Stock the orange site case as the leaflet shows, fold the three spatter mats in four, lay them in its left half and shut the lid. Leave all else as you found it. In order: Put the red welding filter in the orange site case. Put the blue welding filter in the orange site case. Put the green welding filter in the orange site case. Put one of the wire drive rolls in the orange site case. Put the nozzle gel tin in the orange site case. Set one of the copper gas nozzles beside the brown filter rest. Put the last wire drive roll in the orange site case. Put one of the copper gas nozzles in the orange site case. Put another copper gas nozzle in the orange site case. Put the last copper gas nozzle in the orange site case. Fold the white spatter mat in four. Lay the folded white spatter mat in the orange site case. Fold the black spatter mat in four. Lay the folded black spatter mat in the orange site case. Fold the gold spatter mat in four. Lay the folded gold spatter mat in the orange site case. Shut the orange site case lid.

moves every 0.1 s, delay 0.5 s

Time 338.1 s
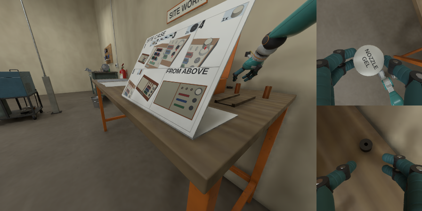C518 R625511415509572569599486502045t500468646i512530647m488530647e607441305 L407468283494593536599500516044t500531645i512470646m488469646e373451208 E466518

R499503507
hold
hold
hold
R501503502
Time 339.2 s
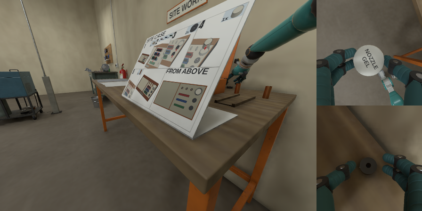C518 R625517430513569571598482500046t500468646i512531647m488531647e600460318 L407468283494593536599500516044t500531645i512470646m488469646e373451208 E466518

hold
R500500500
hold
hold
R500501500
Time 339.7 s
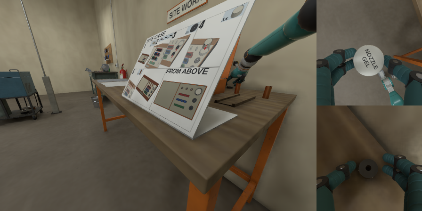C518 R625520432513569571598482500046t500468646i512531647m488531647e597465321 L407468283494593536599500516044t500531645i512470646m488469646e373451208 E466518

R500503500
R500504500
R500504500
R500503500
R500503500
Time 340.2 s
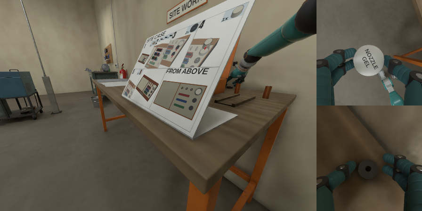C518 R625521433513569571598482500046t500468646i512531647m488531647e596466321 L407468283494593536599500516044t500531645i512470646m488469646e373451208 E466518

R500503500
R500500500
Rt500499500
hold
hold
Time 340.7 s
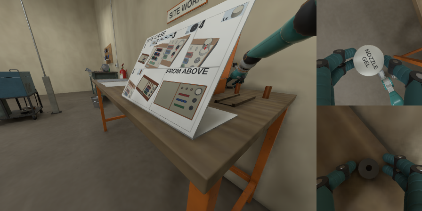C518 R625523433513569571598482500046t500468646i512531647m488531647e596467321 L407468283494593536599500516044t500531645i512470646m488469646e373451208 E466518

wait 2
Rt500501500
R500500499
R500500498t500504500i500495500m500495500
Rt500512500i500488500m500488500
Rt500512500i500488500m500487500
Ri500492500m500492500
Rt500500499i500501499m500499499
Rt500503497i500501498m500496497
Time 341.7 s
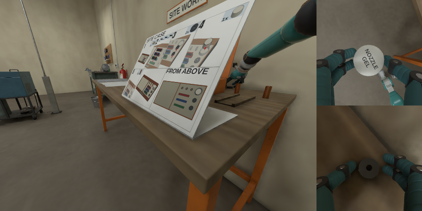C518 R625523432513569571598482500046t500468645i512531647m488531647e596466321 L407468283494593536599500516044t500531645i512470646m488469646e373451208 E466518

Rt500506497i500499498m500494497
hold
Rt500508498i500496499m500492498
Ri500497500
hold
Rm500491498
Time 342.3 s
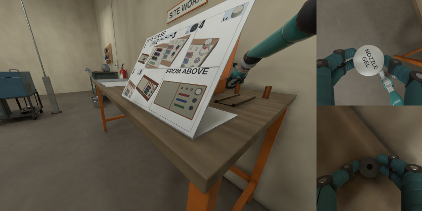C518 R625523432513569571598482500030t500475645i512521646m488524647e597466321 L407468283494593536599500516044t500531645i512470646m488469646e373451208 E466518

Ri500499500
hold
hold
R500498500
R500496500
R500493499
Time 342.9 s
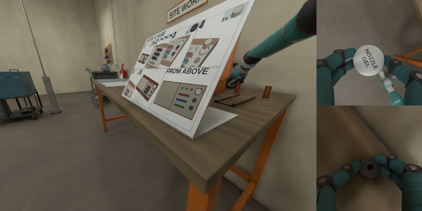C518 R625523432513569571598482500027t500477645i512517645m488524646e597466321 L407468283494593536599500516044t500531645i512470646m488469646e373451208 E466518

R500491498
R500492498
R500493499
R499495500
R499496500
hold
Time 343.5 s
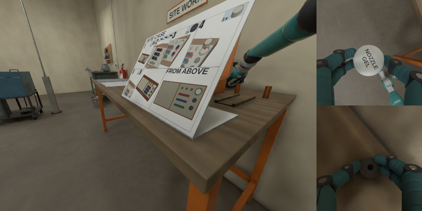C518 R625522432513569571598482500026t500477645i512516645m488525647e597465321 L407468283494593536599500516044t500531645i512470646m488469646e373451208 E466518

hold
hold
R502498494500501499500
R504498488
R506497481500502500500
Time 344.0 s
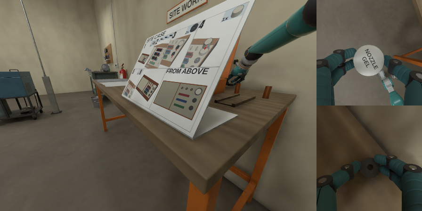C518 R625518432513569571598482500026t500477645i512516645m488525647e598462320 L407468283494593536599500516044t500531645i512470646m488469646e373451208 E466518

R506498476500503501500
R507497474500503500500
R507498474500503500500
R507497474500503500500
R508498474499503500500
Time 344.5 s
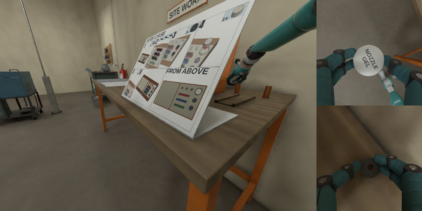C518 R626517428514569571598481499026t500477645i512516645m488525647e600459317 L407468283494593536599500516044t500531645i512470646m488469646e373451208 E466518

R507499474499503500500
R507500474499503501500
R508500475499503501500
R509501475499504500500
R508502474499504500500
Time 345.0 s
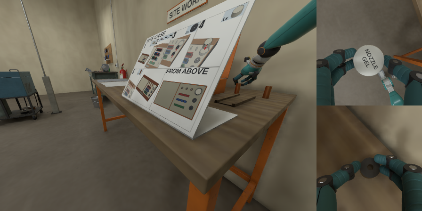C518 R629516416518569570598481493026t500477645i512516645m488525647e606445308 L407468283494593536599500516044t500531645i512470646m488469646e373451208 E466518

R507502474499503500500e497484491
R507501474499503501500e501487488
R507501475499504501500e506491484
R507502475499504500500e510495481
R506503475499503500500e512498480
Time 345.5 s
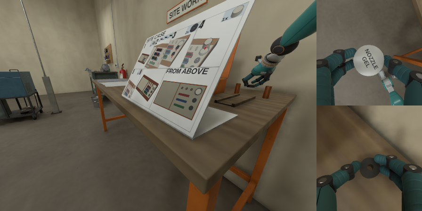C518 R634516401522570568597482487026t500477645i512516645m488525647e607435301 L407468283494593536599500516044t500531645i512470646m488469646e373451208 E466518

R506505479499502501500e512501482
R504507483499502500500e512505485
R502508488499501500500e510507489
R501507493
R501504497m500489498
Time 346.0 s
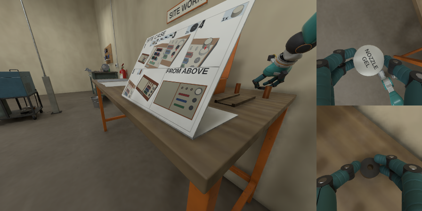C518 R638517387526571566596482481026t500477645i512516645m488525647e608428294 L407468283494593536599500516044t500531645i512470646m488469646e373451208 E466518

hold
hold
hold
R500501500
R500502500
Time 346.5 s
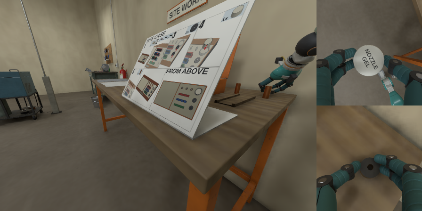C518 R640520380527572564596482479026t500477645i512516645m488525647e614431286 L407468283494593536599500516044t500531645i512470646m488469646e373451208 E466518

R500503500e504505497
R500503499e505506496
R500502500e504505497
R500503500e503505498
R499503500e503505498
R500500500
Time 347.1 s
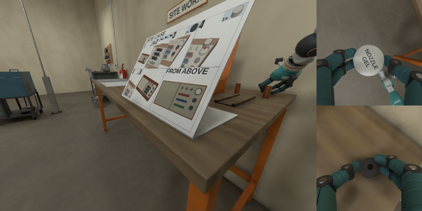C518 R640521380527572564596482479026t500477645i512516645m488524647e614431286 L407468283494593536599500516044t500531645i512470646m488469646e373451208 E466518

hold
R500500500
hold
hold
hold
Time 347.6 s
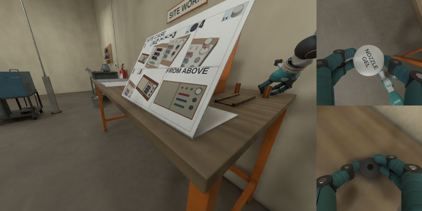C518 R640522380527572564596482479026t500477645i512516645m488524647e616434285 L407468283494593536599500516044t500531645i512470646m488469646e373451208 E466518

hold
Lt500485497i500514497m500514497
Rt500506499i500499500m500490497
Rt500503500m500495499
R500499500t500500499i500501500m500500501
Rt500499499i500502500m500502500
Rt500498499i500504500m500503499
